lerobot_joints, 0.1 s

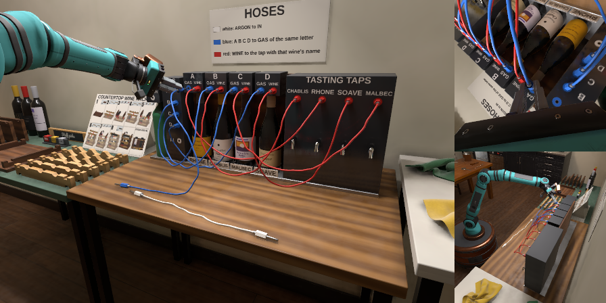R joints -23 20 78 -67 57 28, 961 196 317, 75 -52 -40, 4 64 -77, 15. Camera 99 -403 427, 86 41 -32, 42 -91 -3
{"j1.pos": -23.2, "j2.pos": 19.7, "j3.pos": 78.4, "j4.pos": -67.2, "j5.pos": 57.5, "j6.pos": 28.0, "grip.pos": 13}

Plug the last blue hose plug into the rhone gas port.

{"j1.pos": -22.6, "j2.pos": 19.7, "j3.pos": 78.4, "j4.pos": -67.0, "j5.pos": 55.4, "j6.pos": 26.9, "grip.pos": 0}
